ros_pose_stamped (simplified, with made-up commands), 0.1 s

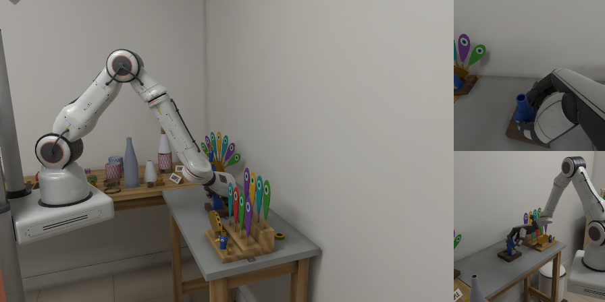R 612 -160 88, 25 62 -74, 92 -40 -2, 33, tips 22 39 176, 34 94 178, 9 94 178, -14 61 80, -31 59 72. Base. Camera -216 -1137 578, 66 72 -23, 74 -67 0
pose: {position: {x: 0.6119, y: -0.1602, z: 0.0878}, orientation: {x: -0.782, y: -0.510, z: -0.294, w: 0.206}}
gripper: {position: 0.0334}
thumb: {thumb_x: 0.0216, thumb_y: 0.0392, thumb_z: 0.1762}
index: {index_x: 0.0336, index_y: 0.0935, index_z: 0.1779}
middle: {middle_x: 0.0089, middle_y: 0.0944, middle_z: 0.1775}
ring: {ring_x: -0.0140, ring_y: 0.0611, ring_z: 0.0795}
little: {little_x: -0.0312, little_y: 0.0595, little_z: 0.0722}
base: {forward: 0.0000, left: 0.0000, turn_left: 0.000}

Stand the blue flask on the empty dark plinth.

pose: {position: {x: 0.6117, y: -0.1602, z: 0.0859}, orientation: {x: -0.782, y: -0.510, z: -0.294, w: 0.205}}
gripper: {position: 0.0186}
thumb: {thumb_x: 0.0240, thumb_y: 0.0623, thumb_z: 0.1701}
index: {index_x: 0.0326, index_y: 0.0816, index_z: 0.1749}
middle: {middle_x: 0.0080, middle_y: 0.0824, middle_z: 0.1735}
ring: {ring_x: -0.0142, ring_y: 0.0614, ring_z: 0.0792}
little: {little_x: -0.0307, little_y: 0.0595, little_z: 0.0723}
